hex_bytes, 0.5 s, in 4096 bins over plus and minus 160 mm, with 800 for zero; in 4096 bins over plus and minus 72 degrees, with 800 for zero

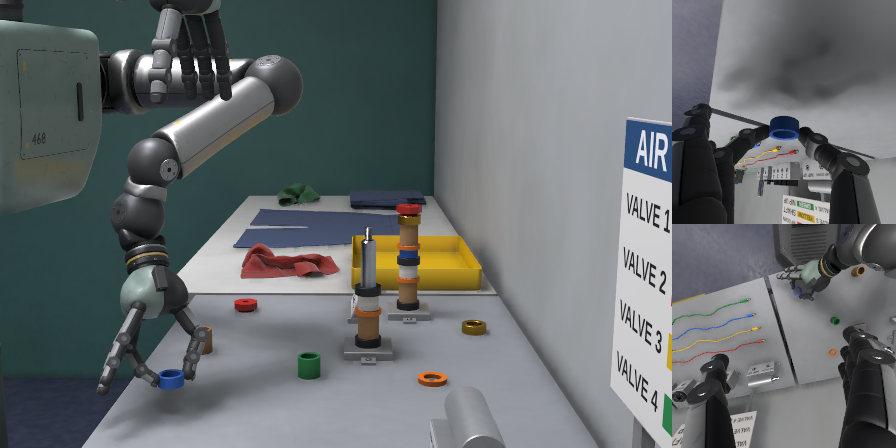R -176 8 951, 0 100 0, 21 0 98, 126, tips 0 -75 145, 23 74 147, 0 74 147, -23 74 147. L -224 384 1024, 27 82 -50, 88 0 47, 29, tips 0 24 145, 23 -85 142, 0 -22 146, -23 -88 141. Base. Camera 445, 0 18 98, 100 0 0

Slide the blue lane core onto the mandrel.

7FD8097FF80080080000080080080080080080080080080080080080071FC9A498800800800E348008008008007FE7FD800800800800800800800800800
